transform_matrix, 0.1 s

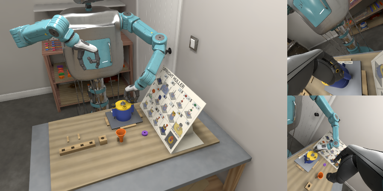R 520 -96 451, 0 0 -100, 0 100 0, 25, tips 15 19 124, 15 75 125, 6 43 74. L 423 133 137, -1 -2 -100, 74 67 -2, 16, tips 22 -29 124, 24 -62 126, 5 -58 125. Base. Camera 1429 -211 881, -77 32 -55, 38 93 1
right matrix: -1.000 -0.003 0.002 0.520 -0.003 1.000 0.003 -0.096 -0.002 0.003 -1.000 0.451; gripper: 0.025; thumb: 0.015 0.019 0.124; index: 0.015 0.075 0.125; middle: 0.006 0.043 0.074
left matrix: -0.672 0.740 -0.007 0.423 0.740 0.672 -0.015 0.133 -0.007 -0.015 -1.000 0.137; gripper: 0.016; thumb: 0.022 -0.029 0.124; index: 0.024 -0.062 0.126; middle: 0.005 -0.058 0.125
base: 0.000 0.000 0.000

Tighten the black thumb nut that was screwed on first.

right matrix: -1.000 -0.003 0.002 0.520 -0.003 1.000 0.003 -0.096 -0.002 0.003 -1.000 0.450
left matrix: -0.639 0.769 -0.003 0.424 0.769 0.639 0.003 0.135 0.004 0.000 -1.000 0.137; gripper: 0.000; thumb: 0.015 -0.062 0.110; index: 0.019 -0.035 0.114; middle: 0.005 -0.043 0.117
